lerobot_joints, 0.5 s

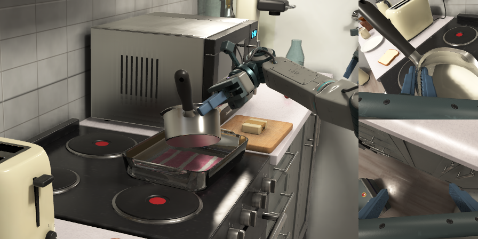R joints 40 11 77 33 -105 128, 719 -251 995, 20 38 -90, 86 -52 -3, 110. L joints 0 64 103 -2 -103 -116, 450 744 1088, 1 91 -41, 90 -19 -40, 9. Torso joints 828. Camera -503 1619 1451, 73 -62 -29, -64 -77 4
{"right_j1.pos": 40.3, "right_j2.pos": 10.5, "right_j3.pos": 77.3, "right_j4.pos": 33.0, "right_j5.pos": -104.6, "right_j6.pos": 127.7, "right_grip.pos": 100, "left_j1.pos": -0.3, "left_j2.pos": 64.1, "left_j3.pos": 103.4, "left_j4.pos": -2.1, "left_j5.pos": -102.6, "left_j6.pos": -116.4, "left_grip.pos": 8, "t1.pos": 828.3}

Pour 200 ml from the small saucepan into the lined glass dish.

{"right_j1.pos": 40.2, "right_j2.pos": 10.6, "right_j3.pos": 77.4, "right_j4.pos": 33.1, "right_j5.pos": -104.6, "right_j6.pos": 127.7, "right_grip.pos": 100, "left_j1.pos": 3.0, "left_j2.pos": 59.8, "left_j3.pos": 102.5, "left_j4.pos": -9.4, "left_j5.pos": -104.1, "left_j6.pos": -124.0, "left_grip.pos": 0, "t1.pos": 828.4}
